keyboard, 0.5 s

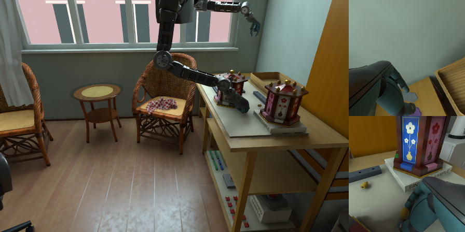R 407 566 1158, 27 86 44, 74 10 -66, 19, tips 15 23 125, 15 70 125, 6 43 74, -10 40 66. L 661 228 1888, 0 100 0, -97 0 -26, 14, tips 15 -26 124, 15 -68 126, 6 -44 74, -10 -40 66. Base. Camera 1375, 0 47 88, 100 0 0

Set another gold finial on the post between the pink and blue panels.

R> d1 f2 q1 x13 thumb 0 7 0 index 0 -6 0 L> x1
